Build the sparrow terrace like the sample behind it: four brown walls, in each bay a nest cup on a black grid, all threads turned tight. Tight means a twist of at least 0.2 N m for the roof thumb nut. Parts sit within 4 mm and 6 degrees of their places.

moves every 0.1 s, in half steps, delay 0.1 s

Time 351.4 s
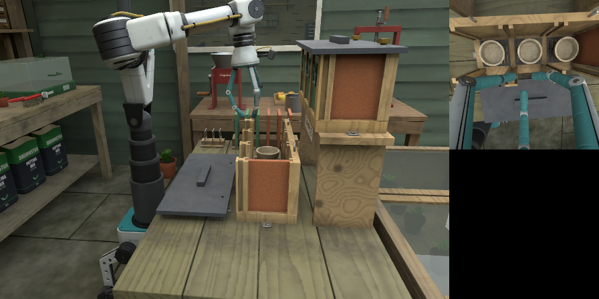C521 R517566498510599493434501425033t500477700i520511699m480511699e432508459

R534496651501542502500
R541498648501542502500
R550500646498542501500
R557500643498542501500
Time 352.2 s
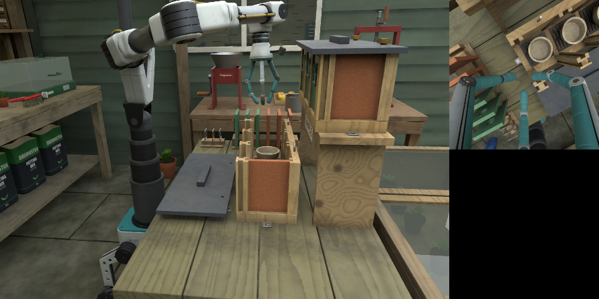C521 R533566542504599488408499461033t500477700i520511699m480511699e469498483

R585510627497542499500
R588512625497542497500
R591516622497542497500
R594520618496540495500
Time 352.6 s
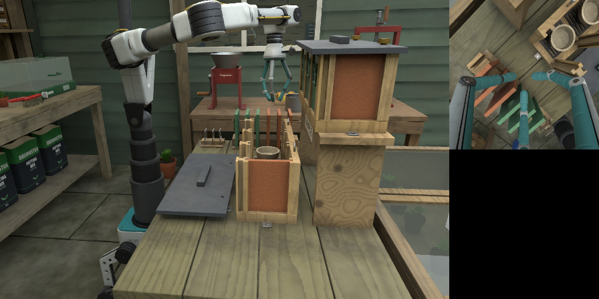C521 R546568562500599485401498484033t500477700i520511699m480511699e484497504

R592530613496540495500
R586540605496538495500
R563550575496530495500
R537554545
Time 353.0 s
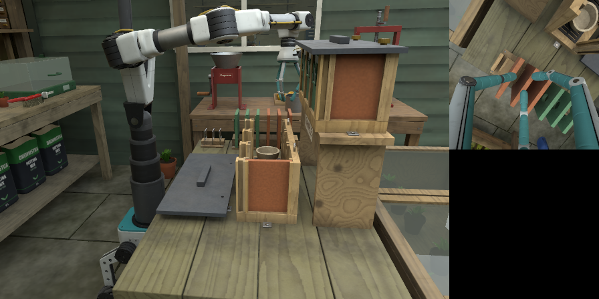C521 R561574579498599483400498505033t500477700i520511699m480511699e495501529

R515542520498510496500
R503522507501504497500
hold
hold
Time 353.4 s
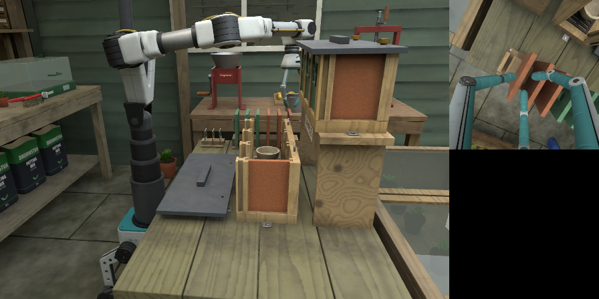C521 R564580583498598483401500511033t500477700i520511699m480511699e497505537

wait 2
R498498501
hold
R497500499
R498500501
hold
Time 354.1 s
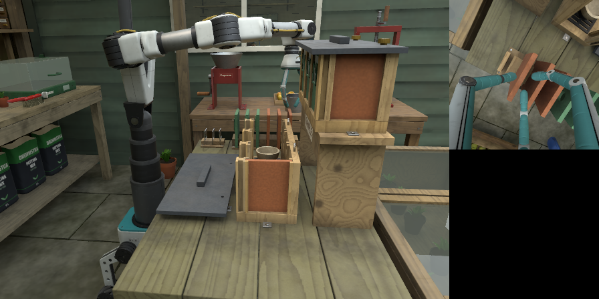C521 R564580583498599483401500511033t500477700i520511699m480511699e497506537

hold
hold
R496510502
R496524502
R496542502
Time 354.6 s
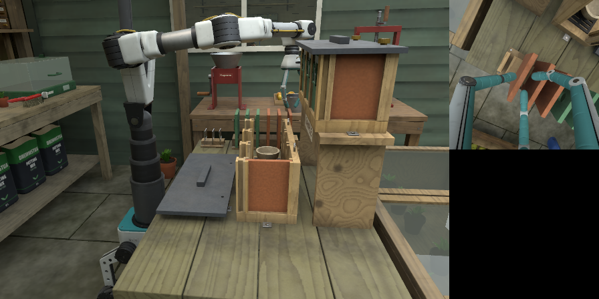C521 R564581583498599483401500511033t500477700i520511699m480511699e497506537

R497550503
R497548503
R497542503t500503500i498499500m502499500
R498528501t500509500i493496500m507496500
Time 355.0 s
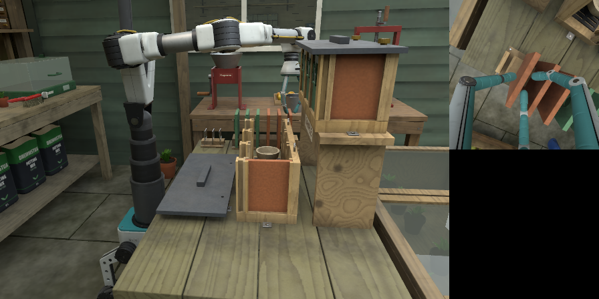C521 R564588583498599483401500511033t500477700i520511699m480511699e498509537

R498516501t500512500i490494500m510495500
Rt500503499i496498499m504498499
Rt500509496i489493495m511493495
Rt500517493i482488491m518488491
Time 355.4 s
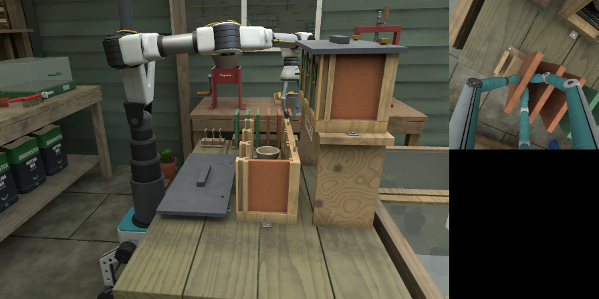C521 R564592583498599483401500511017t500485700i512508700m488508699e498511537

Rt500520492i480486490m520486490
R497498503t500521492i487487494m512487494
Rt500521492i488486494m511486494
Rt500520493i489485494m511485494
Ri489484493m511484494
hold
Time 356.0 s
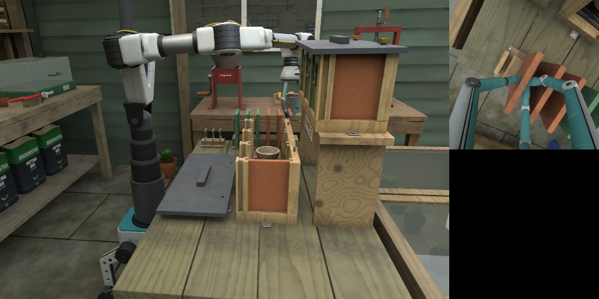C521 R564592583498599483401500511006t500487698i505506697m495506696e498512537

R497498503i490483494m509484494
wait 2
R497474503t500521492i491483493m508483494
R497444503
R497404503
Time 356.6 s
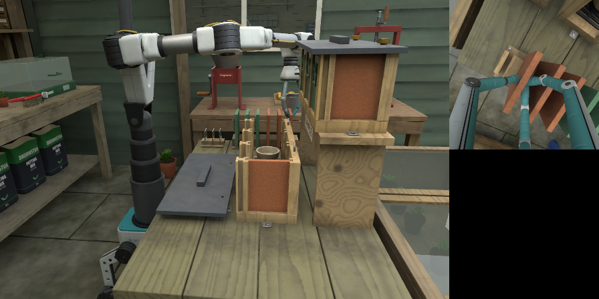C521 R564591583498599483401500511006t500485699i505505697m495505697e498511537

R496372502i483489491m517489491
R496354502500498500500
R495346498500492500500
R481352482500480500500
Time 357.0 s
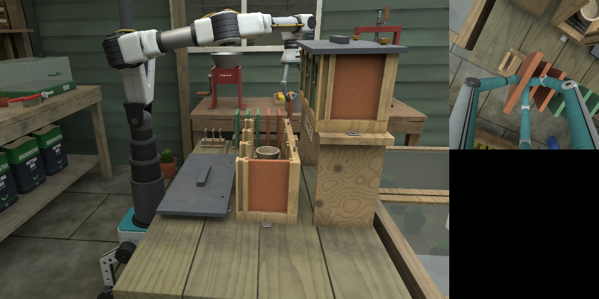C521 R564572583498599483401500511006t500486698i504506697m496506697e497503537

R466360460502466499500
R447378431504456500500
R433398409504452500500e450444378
R423418396503450501500
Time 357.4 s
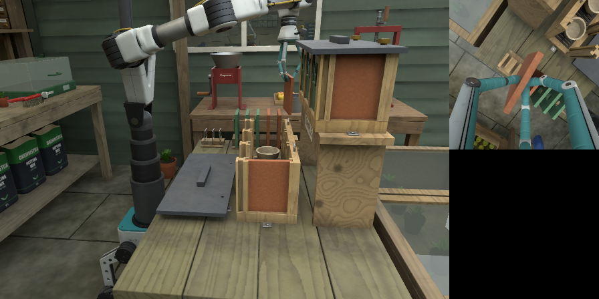C521 R559551576501599484400500493006t500487698i504506697m496506697e493492531

R419432387503450501500
R418444381503448501500
R420450375502448499500
R423458372502448499500
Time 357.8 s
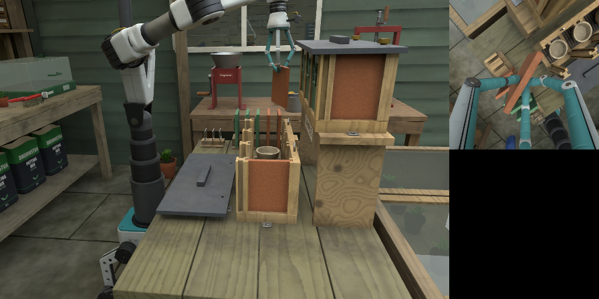C521 R548541558506599487406501466006t500487698i504506697m496506697e483486509

R427462370499450498500
R432470366499450498500
R439474363497450499500
R444478359497450499500e400528399
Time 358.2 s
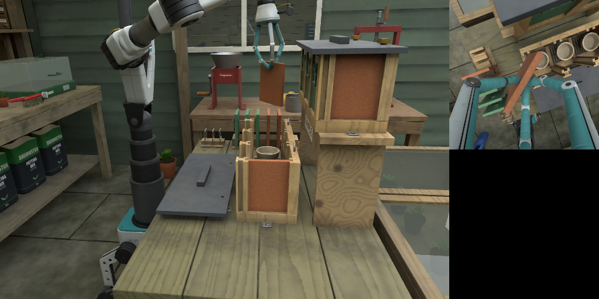C521 R537535537511599490419503442006t500487698i504506697m496506697e469487488

R449482356497448499500e398528409
R456486356497448497500
R463490353497448497500
R469496352497450497500
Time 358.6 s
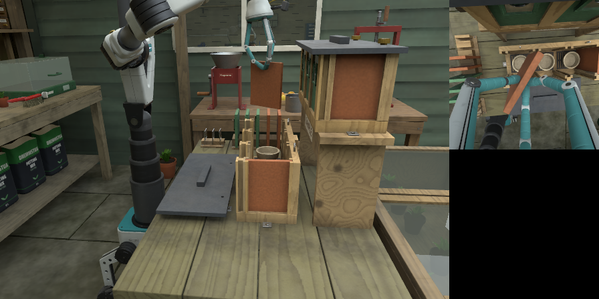C521 R530533514515599492438503421006t500487698i504506697m496506697e453491473

R477500351496450495500
R483506348494450496500
R488514351493448494500
R492528355493450494500e433540466
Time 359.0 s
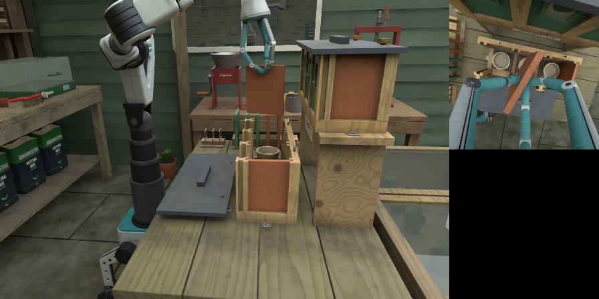C521 R527534491518598495462503408006t500487698i504506697m496506697e440497464

R496540369493452494500e440536471
R498550403494464496500
R497552442494476496500
R499538477497486497500
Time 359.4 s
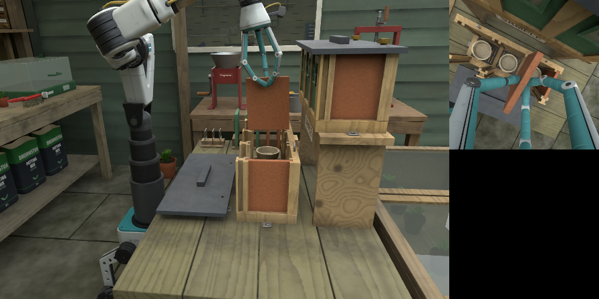C521 R527540471522598497485501401006t500487698i504506697m496506697e430503459

R498520494
hold
hold
hold
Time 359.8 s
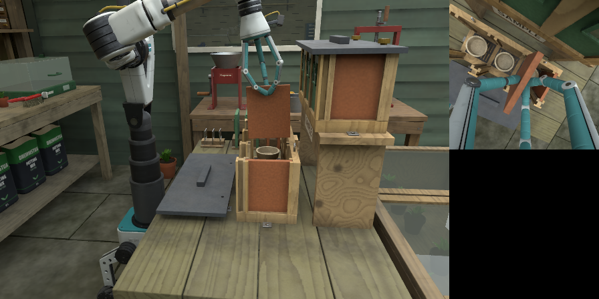C521 R527544469523597497489500401006t500487698i504506697m496506697e428505458

R497506503503500497500
R497514503505498496500
R497518503
R497518503
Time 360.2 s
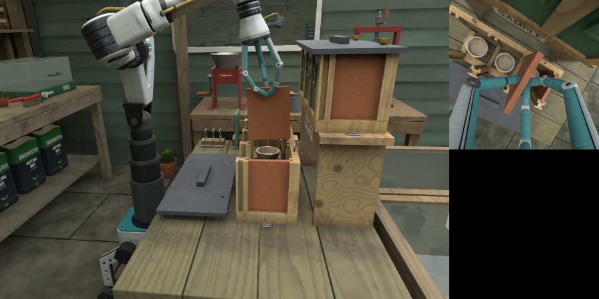C521 R527546469524597499489501401006t500487698i504506697m496506696e427506458

R497514503
R497512503
R494508502
R494504502501500502500
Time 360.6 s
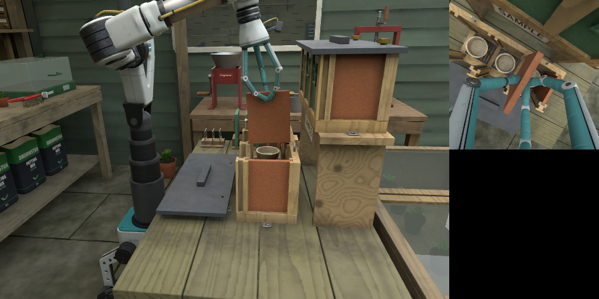C521 R527549469525597499490502401006t500487698i504506697m496506697e426507457

R497504503502500504500
R499502503501500506500
R502504504501500506500
R502504504
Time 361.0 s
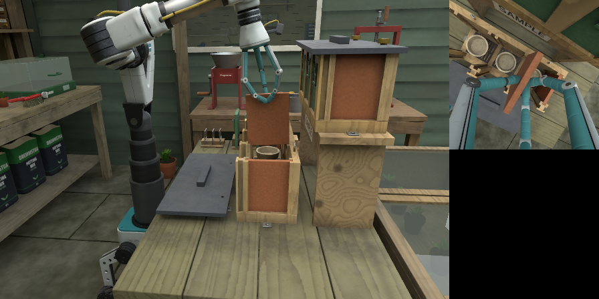C521 R527550469523597500490502401006t500487698i504506697m496506697e426508457

hold
R499500503
hold
hold
R503516501500500504500
